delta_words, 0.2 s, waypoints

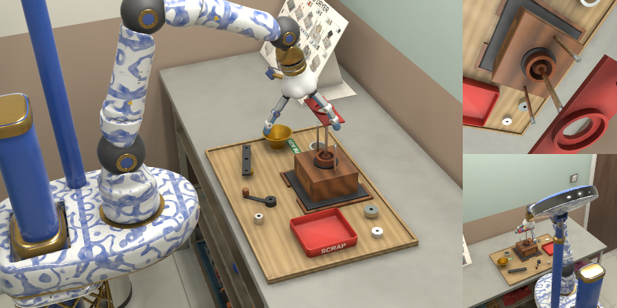R 143 885 1418, 25 97 8, 93 -26 27, 142, tips 0 -112 126, 72 39 145, -73 40 145. Base. Camera 1115, -3 57 82, 100 6 0

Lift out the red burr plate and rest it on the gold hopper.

R left 19 up 7 away 35 cw 1 tipright 1t500500500i490498503m509499503 B500500500
